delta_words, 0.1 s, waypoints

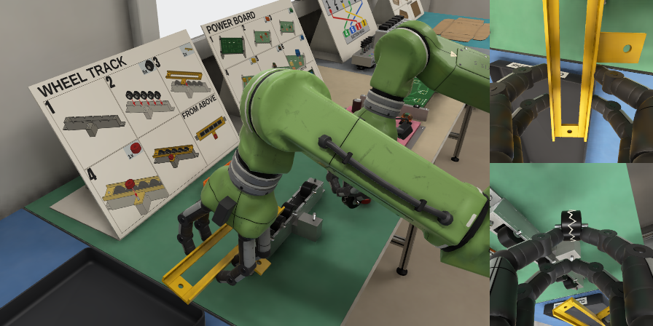R 179 445 632, -29 95 -14, 46 1 -89, 15, tips 18 -14 146, 18 16 146, -18 6 143, -18 -6 143. L -43 419 444, -33 93 15, 77 36 -52, 40, tips 18 27 146, 18 -28 146, -18 -28 146, -18 27 146. Base. Camera 528, 0 52 85, 100 0 0

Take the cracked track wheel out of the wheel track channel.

R right 3 down 37 cw 5 close 14t500512495i500484494m500495497r500505497 L left 1 tipaway 0 close 15t500477492i500534487m500534487r500468487 B499501500
